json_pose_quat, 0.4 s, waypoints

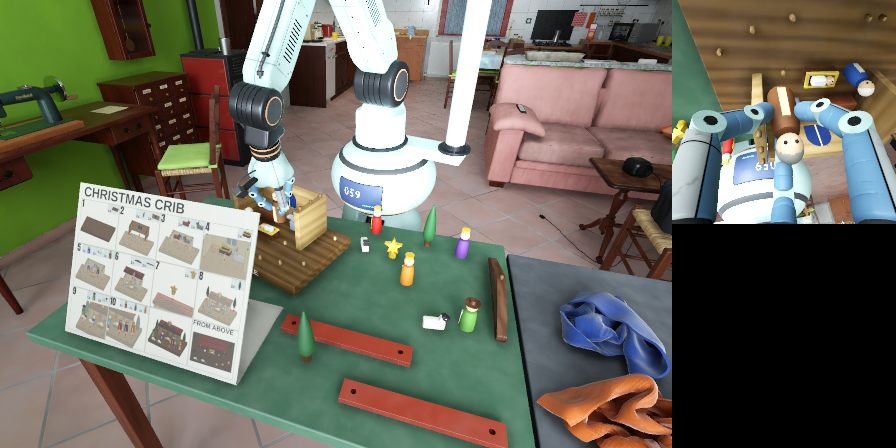R 383 -55 166, -26 -13 -96, -47 -85 24, 23, tips 0 -19 146, 17 10 146, -18 9 146. Base. Camera 899 433 559, -71 -45 -54, -54 84 0
{"arm": {"position": [0.383, -0.055, 0.166], "rotation": [0.098, 0.955, -0.260, -0.107], "gripper": 0.023, "thumb": [0.000, -0.019, 0.146], "index": [0.017, 0.010, 0.146], "middle": [-0.018, 0.009, 0.146]}, "base": [0.000, 0.000, 0.000]}

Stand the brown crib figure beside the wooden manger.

{"arm": {"position": [0.357, -0.071, 0.099], "rotation": [0.100, 0.955, -0.259, -0.105], "gripper": 0.008, "thumb": [0.000, -0.011, 0.142], "index": [0.004, 0.003, 0.139], "middle": [-0.005, 0.003, 0.140]}}
